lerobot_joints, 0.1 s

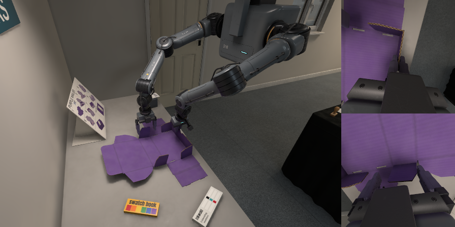R joints 73 11 -116 53 -55 3 48, 558 -130 60, 2 4 -100, 100 -2 2, 94. L joints 74 8 -123 84 -34 -5 74, 385 -55 60, -5 -34 -94, -100 2 5, 7. Torso joints 550. Base. Camera 833 718 760, -38 -74 -55, -89 45 2
{"right_j1.pos": 72.7, "right_j2.pos": 11.3, "right_j3.pos": -115.5, "right_j4.pos": 53.5, "right_j5.pos": -54.8, "right_j6.pos": 3.2, "right_j7.pos": 47.8, "right_grip.pos": 100, "left_j1.pos": 73.6, "left_j2.pos": 7.7, "left_j3.pos": -123.5, "left_j4.pos": 84.1, "left_j5.pos": -34.3, "left_j6.pos": -4.8, "left_j7.pos": 73.6, "left_grip.pos": 7, "t1.pos": 549.8, "forward.pos": 0.0, "left.pos": 0.0, "turn_left.pos": 0.0}

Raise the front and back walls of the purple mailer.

{"right_j1.pos": 74.0, "right_j2.pos": 14.2, "right_j3.pos": -114.4, "right_j4.pos": 60.2, "right_j5.pos": -56.4, "right_j6.pos": 1.1, "right_j7.pos": 50.1, "right_grip.pos": 100, "left_j1.pos": 72.7, "left_j2.pos": 7.3, "left_j3.pos": -123.8, "left_j4.pos": 83.2, "left_j5.pos": -33.6, "left_j6.pos": -4.8, "left_j7.pos": 73.1, "left_grip.pos": 0, "t1.pos": 549.0, "forward.pos": -0.2, "left.pos": 0.0, "turn_left.pos": 0.0}
